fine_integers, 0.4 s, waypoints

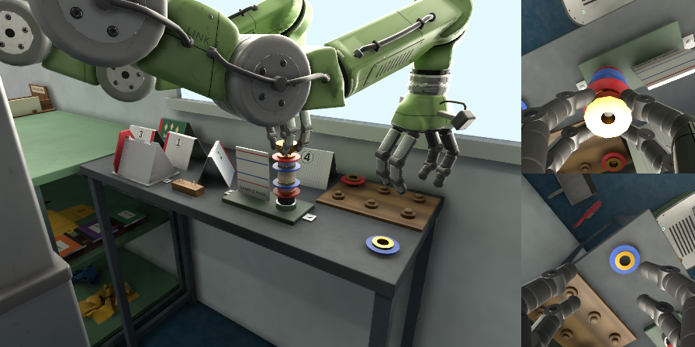R 431 -331 136, 0 0 -100, -85 52 0, 58, tips 19 -37 147, 18 37 147, -18 37 147, -18 -37 147. L 414 -71 154, -1 0 -100, 36 93 0, 22, tips 19 19 147, 18 -19 147, -18 -19 147, -18 19 146. Base. Camera -160 -495 384, 70 61 -38, 65 -76 -3
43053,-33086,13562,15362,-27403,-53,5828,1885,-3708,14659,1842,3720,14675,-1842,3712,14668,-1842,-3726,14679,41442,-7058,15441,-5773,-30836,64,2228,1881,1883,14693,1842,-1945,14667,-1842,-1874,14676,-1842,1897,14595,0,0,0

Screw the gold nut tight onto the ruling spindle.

43058,-33107,13544,15365,-27396,-41,5824,1884,-3725,14660,1842,3714,14679,-1842,3745,14671,-1842,-3760,14682,41437,-7068,15372,-18361,-25483,84,749,1808,766,14293,1842,-542,14193,-1842,-475,14203,-1842,655,14139,13,-6,-1
